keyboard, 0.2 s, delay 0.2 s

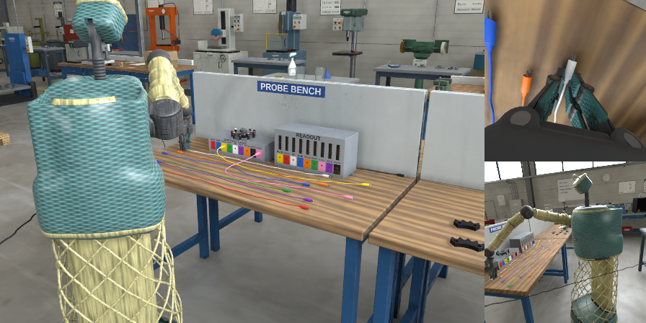R -355 754 2528, -6 100 4, 56 0 83, 13. Base. Camera 774, -1 32 95, 100 2 0

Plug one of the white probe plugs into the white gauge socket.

> d1 r18 s1 e1 x6
